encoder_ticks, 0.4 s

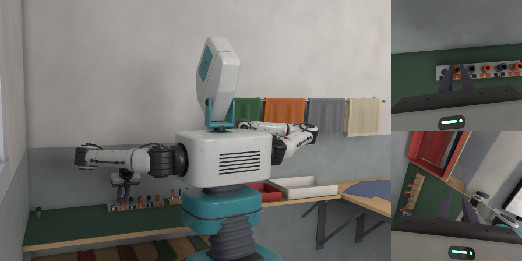R joints 113 72 -96 139 -82 93 -36, 327 -268 171, 14 -2 -99, -97 -22 -13, 34. L joints 87 41 -101 93 -120 59 -120, 621 197 46, 51 -4 -86, -6 -100 1, 21. Torso joints 328. Base. Camera -1044 706 609, 87 -48 -13, -48 -88 2
3330,2870,954,3625,1120,3102,1635,34,3033,2511,902,3107,679,2715,681,21,328,0,0,2048

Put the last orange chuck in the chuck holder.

3330,2870,955,3625,1121,3103,1635,34,3033,2511,902,3107,678,2714,682,36,328,0,0,2048
